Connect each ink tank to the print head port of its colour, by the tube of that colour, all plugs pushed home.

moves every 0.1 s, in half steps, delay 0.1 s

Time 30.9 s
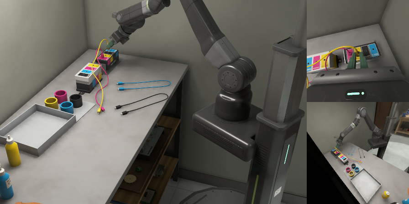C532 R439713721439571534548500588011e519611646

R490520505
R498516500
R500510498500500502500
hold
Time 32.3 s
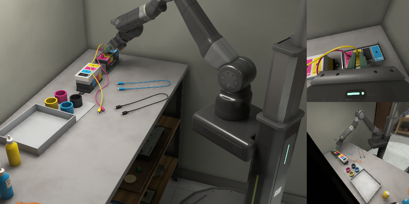C532 R437720722436568535547500588011e516615649

R502528500
R502536500498500496500
R500544500
R500546500494502494500
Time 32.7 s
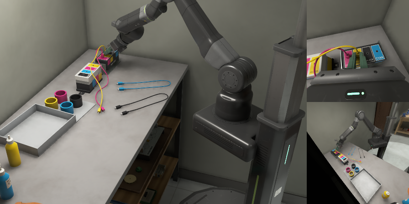C532 R437722722435567536547499588011e515616650

R500548500493500490500
R500550500491500486500
R500550502489500481500
R500546502491500484500
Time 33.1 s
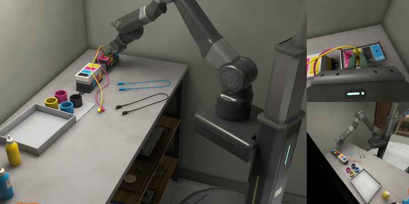C532 R437722722437570534547499588011e514617649

R500532500494500492500
R500518500498500498500
R500504500500500502500
R500492500502500504500
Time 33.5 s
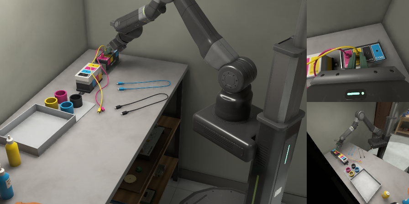C532 R437722722437570534547500588011e515616649

R500490500
R500488500
hold
hold
R502496498500500500500
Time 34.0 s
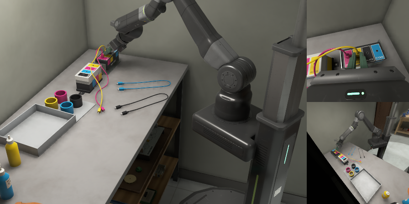C532 R437722722437570534547500588011e515616649

hold
hold
hold
R502498498500500500500
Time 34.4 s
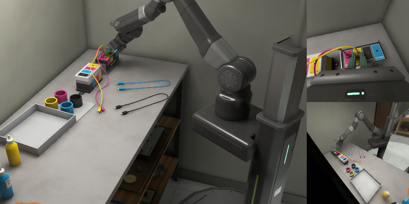C532 R437722722438570534547500588011e515616649

hold
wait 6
R502498498500500500510
hold
hold
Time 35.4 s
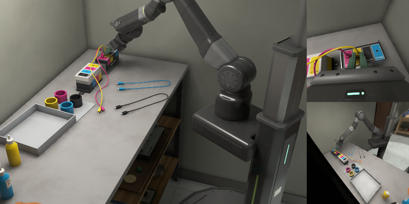C532 R437722722438571534547500588011e515616649

hold
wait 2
R502498500
R504490498500500502500
R510480495502500504500
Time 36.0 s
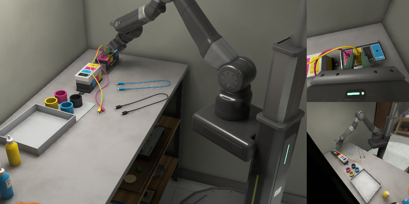C532 R437722722438571534547500588021e516615648

R521470489
R527464483500500500500
R529464473496502492500
R526470461491504484505
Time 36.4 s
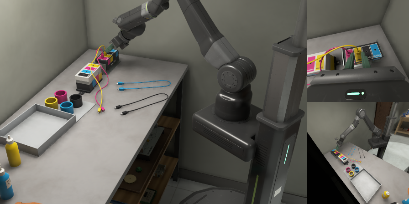C532 R441715719437570534548500588021e520609644

R517482445483508473500
R511494434478512463500
R506502426474514457500
R504504422470516452500
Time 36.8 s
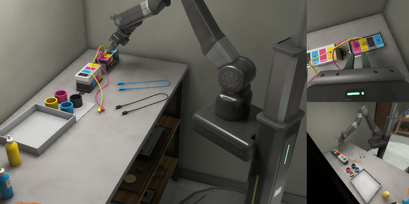C532 R444713707457586527553500585026e518605636

R504504418466516452500
R502504416464516452500
R502504414462516454500
R500502414462516456500
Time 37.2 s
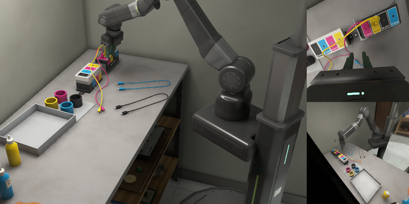C532 R445714689493600506563499577026e509611633

R500502412462518460500
R497504408462522464500
R495510404463532470500
R491516399469540476500
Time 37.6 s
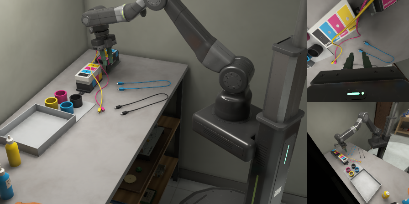C532 R444714670521595478575499566026e500621632

R487520397473548485500
R483522397476554491500
R483522397476554493500
R483524401478552495500
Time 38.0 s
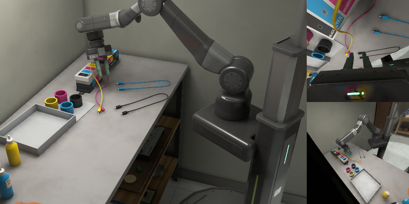C532 R441719648518587454594499535026e498622629

R484528417482544499500
R487532433486532501500
R494534454490520501500
R499532472
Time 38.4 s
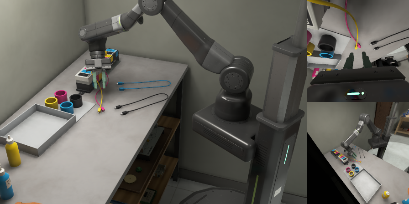C532 R437726631505580440600499508026e497621627

R501524486
R502514492
R502506496
R502500498
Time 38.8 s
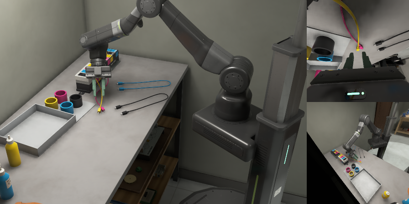C532 R437731628504579439600500506026e496623626

R502498498500502500500
hold
hold
R501502490500502500500
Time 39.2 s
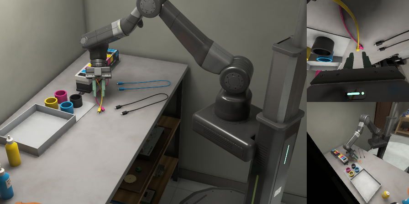C532 R437731628503579439600500505026e496623626

R501508476500506502500
R500516458500510502500
R499522448500514500500
R498524452500512500500
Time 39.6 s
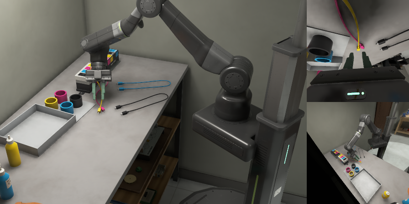C532 R437734621499579439600500499026e495622623

R498524462500510502500
R501524476
R503522488
R502516496
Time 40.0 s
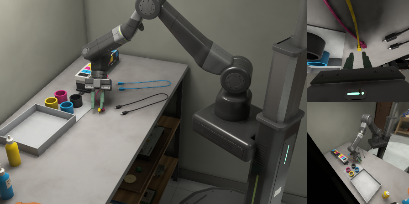C532 R436740614495579439600500493026e494623620

R500510498500500500489
R498504500
R494500500
R490498501
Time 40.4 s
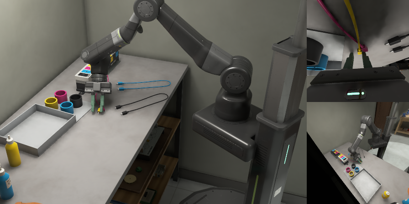C532 R435742614496579439600500493016e493625620

R486498501
R488498501
R492498502500500500504
R496498504
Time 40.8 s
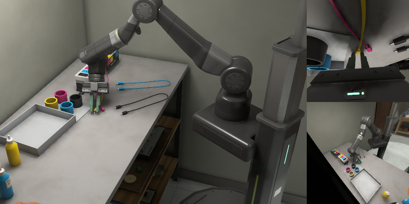C532 R432742614496579439600500493015e491626620

R502498508
R505498514
R505498516
R505500514
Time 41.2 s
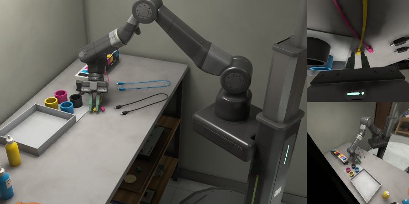C532 R432742616496579439600500493019e492627622

R503498510
R504498506
hold
hold
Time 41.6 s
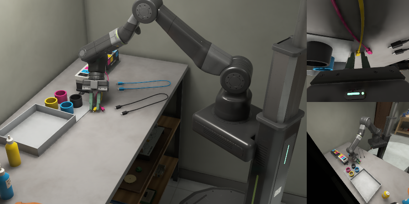C532 R432742618496579439600500493019e492627623

R502498500
hold
hold
R502498504500506500500
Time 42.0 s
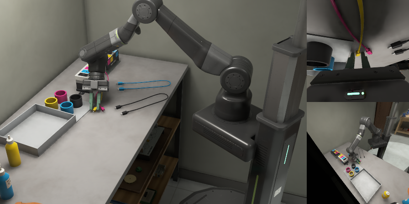C532 R432742618496579439600500493019e492627623

R504500508500510500500
R505500510500512500500
R504500508500512500500
hold
